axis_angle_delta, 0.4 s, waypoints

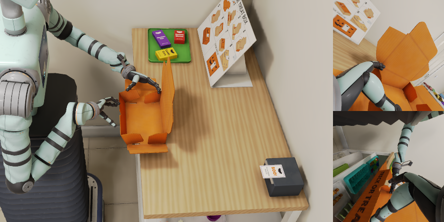R 311 -31 946, 74 0 -67, 9 99 10, 81, tips 13 -11 103, 18 88 105, 4 90 105. L 427 92 944, 1 -100 -6, -99 -2 12, 81, tips 13 25 95, 18 -103 95, 7 -105 96. Base. Camera 330 -1157 2190, 11 67 -73, 99 -9 6

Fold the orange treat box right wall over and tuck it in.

right position: 1.3 0.4 -4.2; rotation: 0.04 -1.00 0.00 4.0; thumb: 0.0 0.0 0.0; index: 0.0 0.0 -0.1; middle: 0.0 0.0 0.0
left position: 0.0 0.0 -0.3; rotation: -0.18 0.98 -0.06 1.1; thumb: 0.0 0.0 -0.1; index: 0.0 0.0 0.0; middle: -1.2 0.3 0.0
base: 0.0 0.0 0.0
